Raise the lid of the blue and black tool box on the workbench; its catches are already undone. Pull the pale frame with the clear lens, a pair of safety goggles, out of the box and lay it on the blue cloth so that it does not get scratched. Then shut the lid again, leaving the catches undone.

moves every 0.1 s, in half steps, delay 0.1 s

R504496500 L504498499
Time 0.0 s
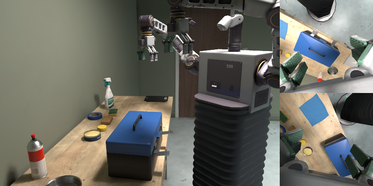C515 R513543597499600500558500418112e563510682 L546526506500600501559500419112e634487459

L502514500500504504500
L498538500499512508495
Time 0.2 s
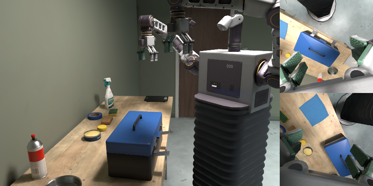C515 R513543597499600500558500418112e563510682 L546527506500600500558500419112e634487459

R504498499 L494564499499520512500
L490582499496526516493e501522472
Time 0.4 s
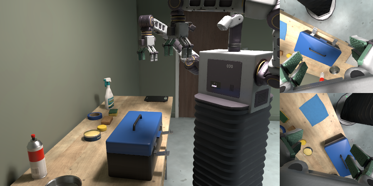C515 R513543597500600500558500418112e563510682 L545532506497600500554502416110e634489458

L488594501496530518500e501522472
L488596502496530520497e500526470
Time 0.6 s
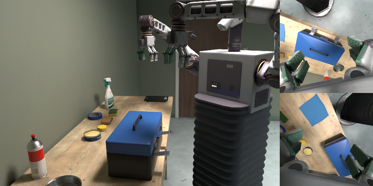C515 R513543597500600500558500418112e563510682 L544542506491600499544503410105e634491454

L488596502498530520500e498530468
L488596502498530520497e496532469
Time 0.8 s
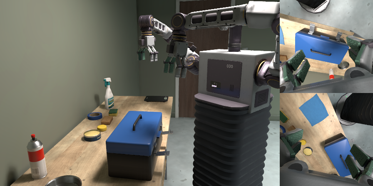C515 R513543597500600500558500418112e563510682 L542553506484599499534504406102e635494451

L488596501498530520500e494534471
L488594501498530520500e491534475
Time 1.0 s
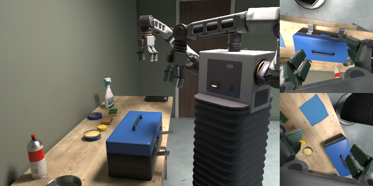C515 R513543597500600500558500418112e563510682 L540564506477597500523505403099e634497448

L488596501496530520500
L486596502496530520495
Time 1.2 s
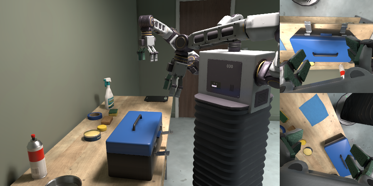C515 R513543597500600500558500418112e563510682 L538574507470596501511505401099e634500445

L486596502498528520500
L488596502498528520500e482536484
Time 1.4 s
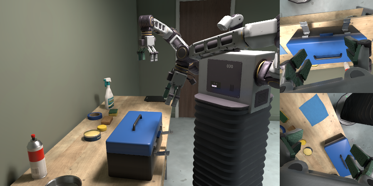C515 R513543597500600500558500418112e563510682 L537585507464593503500503400094e632504443

L490586501498526518500e483530488
L492568501498522516500
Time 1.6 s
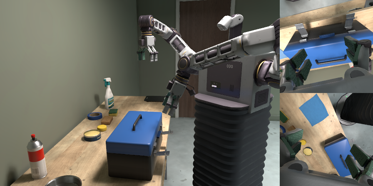C515 R513543597500600500558500418112e563510682 L535595507459591506489502401094e630508441

L496544500499514510500
L500518498499506506497
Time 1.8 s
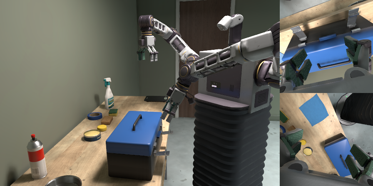C515 R513543597500600500558500418112e563510682 L534602507455589509482501402094e629511440

hold
hold
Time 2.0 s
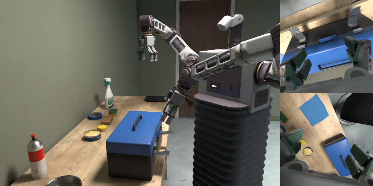C515 R513543597500600500558500418112e563510682 L534604507454588509480500402091e628512439

hold
hold
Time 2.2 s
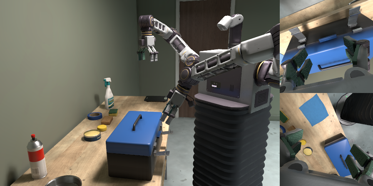C515 R513543597499600500558500418112e563510682 L534604507454588509480500402091e628512439

hold
hold
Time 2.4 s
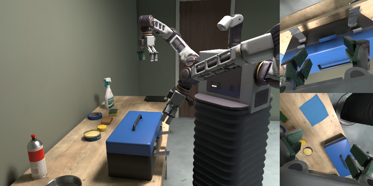C515 R513543597500600500558500418112e563510682 L534604507454588509481500402091e628512439

L504496499
L504494499
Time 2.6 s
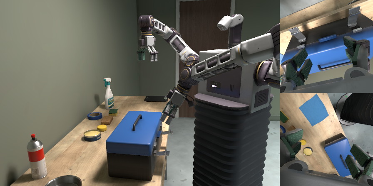C515 R513543597500600500558500418112e563510682 L534604507454588509481500402091e628512439

hold
hold
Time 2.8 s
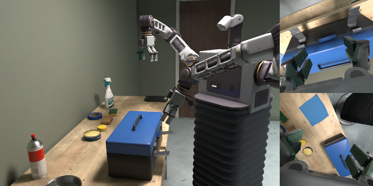C515 R513543597500600500558500418112e563510682 L534603507454588509481500402091e629512439

L504502499
L509520493
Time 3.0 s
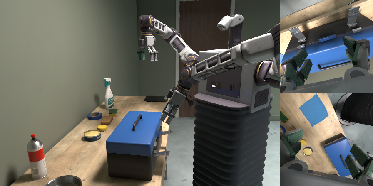C515 R513543597500600500558500418112e563510682 L534603507453588509481500402091e629512439

L514544488
L507570489
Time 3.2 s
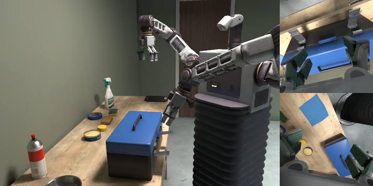C515 R513543597500600500558500418112e563510682 L535607506454588509481500402091e628513439

L499584494500502500500e464536502
L494574497e463532507
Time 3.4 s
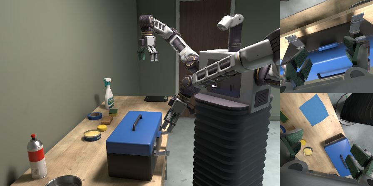C515 R513543597499600500558500418112e563510682 L535615505454588509480500402091e627516438

L494552501
L496532501
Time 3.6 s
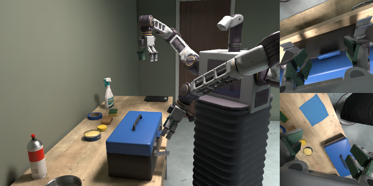C515 R513543597500600500558500418112e563510682 L534623505454588510480500402091e623520438

L498520502
L502508500
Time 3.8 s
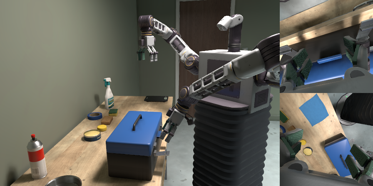C515 R513543597500600500558500418112e563510682 L533626505454588509480500402091e620522439

hold
hold
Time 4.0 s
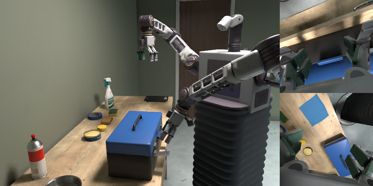C515 R513543597499600500558500418112e563510682 L533627505454588509480500402091e620523439

L502498500500500500460
L502498500500500500460
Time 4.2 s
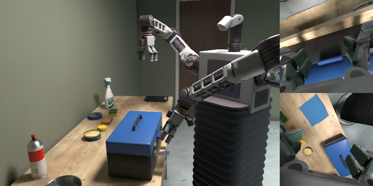C515 R513543597499600500558500418112e563510682 L533627505454588509480500402091e620523439

L502498500500500500460
L504496499500500500460
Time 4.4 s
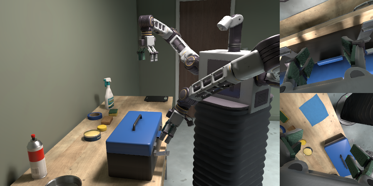C515 R513543597500600500558500418112e563510682 L533627505454588509480500402073e620523439

L504496500500500500460
L504496500500500500490
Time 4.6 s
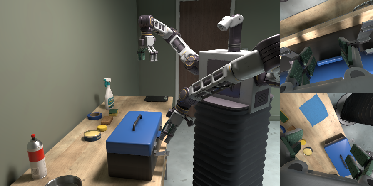C515 R513543597500600500558500418112e563510682 L533627505454588509480500402070e620523439

L504496500500500500490
L504496500500500500490
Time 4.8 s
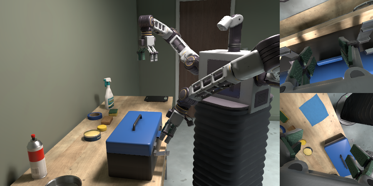C515 R513543597500600500558500418112e563510682 L533627505454588509480500402070e620523439

hold
hold
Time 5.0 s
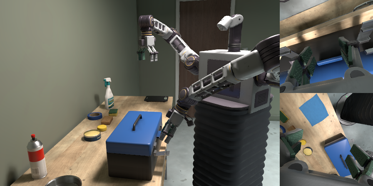C515 R513543597500600500558500418112e563510682 L533627505454588509480500402070e619523439

hold
hold
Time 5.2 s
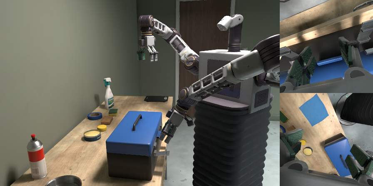C515 R513543597500600500558500418112e563510682 L533627505454588509480500402070e619523439

L502480500
L502460500500500500500
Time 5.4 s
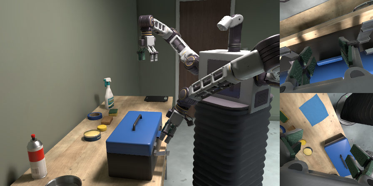C515 R513543597500600500558500418112e563510682 L533627505454589509480500402070e619523439

L496436501500500498500
L490420503498500498500
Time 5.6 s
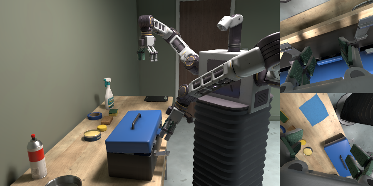C515 R513543597500600500558500418112e563510682 L533622505455589509480500402070e621521439

L479408505498500498500
L469406508498500498500
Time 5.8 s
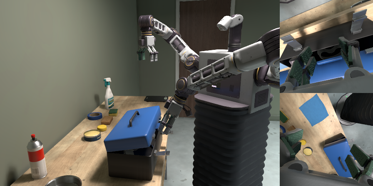C515 R513543597500600500558500418112e563510682 L531613506457590509480500402070e622517440

L458408511498500498500e489474523
L450412512499500496500
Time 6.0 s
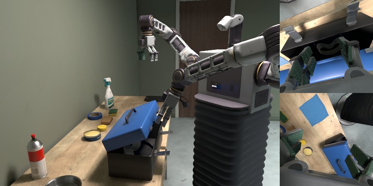C515 R513543597499600500558500418112e563510682 L527604506459591509480500402070e623515441

L440416515499500496500
L434424516499498496500
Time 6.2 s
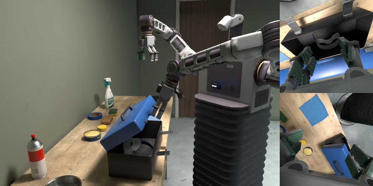C515 R513543597499600500558500418112e563510682 L522594507461592508480500402070e621512444

L427432517498498498500
L421442518498500498500
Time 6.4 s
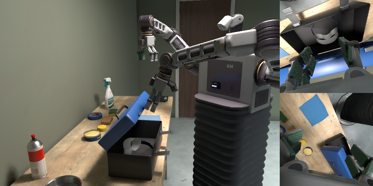C515 R513543597499600500558500418112e563510682 L514587509463592508480500402070e617512447

L415452520499500496500
L411462521499500496500
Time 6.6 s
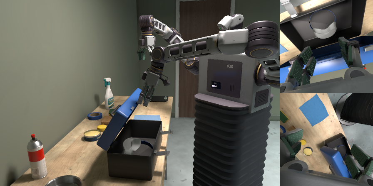C515 R513543597499600500558500418112e563510682 L505580511464593507480500402070e612512452

L411476521499500496500e432520574
L417486522499500496500
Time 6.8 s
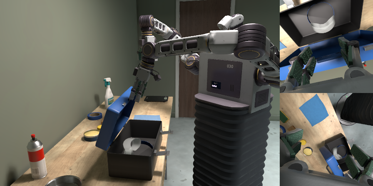C515 R513543597499600500558500418112e563510682 L496576513466594507480500402070e605514458

L423498521
L429506517497498496500
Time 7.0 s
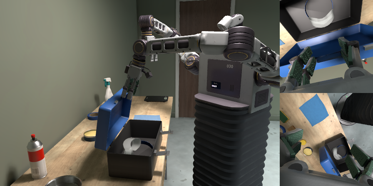C515 R513543597499600500558500418112e563510682 L487573514467594508480501402070e598516466

L444512515
L458516513496500498500
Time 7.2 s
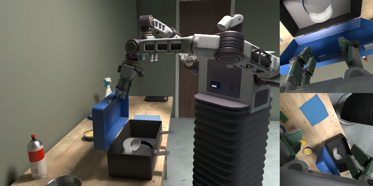C515 R513543597499600500558500418112e563510682 L479573516468595508480501402070e593519473

R504496499 L477516509496500498500
hold
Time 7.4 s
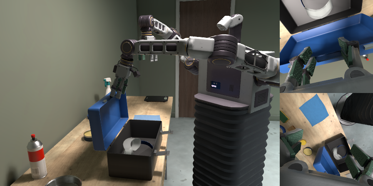C515 R513543597499600500558500418112e563510682 L474573517468594508480501402070e589522478

hold
hold
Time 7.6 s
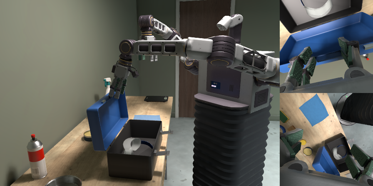C515 R513543597499600500558500418112e563510682 L473573517468594508480501402070e588523480

R501512488498516498500 L508508501
R497528475499534496493 L506502501
